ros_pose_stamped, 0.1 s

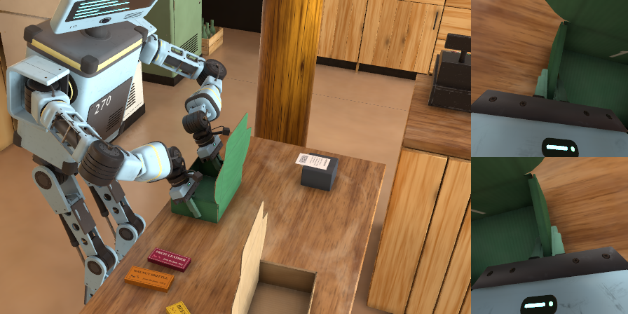R 479 -118 26, 48 3 -88, 5 -100 -1, 9. L 463 127 37, 51 3 -86, 6 -100 0, 9. Base. Camera 1093 -1428 1148, -30 79 -53, 93 37 4
right_pose: {position: {x: 0.4795, y: -0.1178, z: 0.0257}, orientation: {x: -0.968, y: -0.024, z: -0.250, w: 0.009}}
right_gripper: {position: 0.0090}
left_pose: {position: {x: 0.4634, y: 0.1270, z: 0.0369}, orientation: {x: -0.964, y: -0.027, z: -0.263, w: 0.007}}
left_gripper: {position: 0.0091}
base: {forward: 0.0000, left: 0.0000, turn_left: 0.000}

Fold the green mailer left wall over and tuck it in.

right_pose: {position: {x: 0.4799, y: -0.1197, z: 0.0137}, orientation: {x: -0.967, y: -0.017, z: -0.255, w: 0.006}}
right_gripper: {position: 0.0042}
left_pose: {position: {x: 0.4629, y: 0.1277, z: 0.0180}, orientation: {x: -0.967, y: -0.026, z: -0.255, w: 0.011}}
left_gripper: {position: 0.0061}
base: {forward: 0.0000, left: -0.0001, turn_left: 0.000}
